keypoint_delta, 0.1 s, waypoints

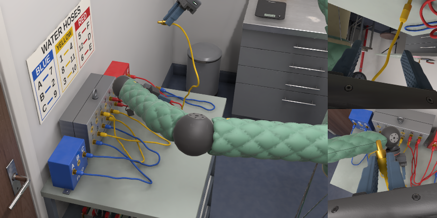R 20 726 1361, -64 75 -17, -26 0 96, 15. L 27 1108 1378, 80 57 19, -20 -5 98, 62. Base. Camera 1238, 0 63 78, 100 -1 0

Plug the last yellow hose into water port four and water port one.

R499500499498500514505500487 L518562505480487525488505575 B500500500
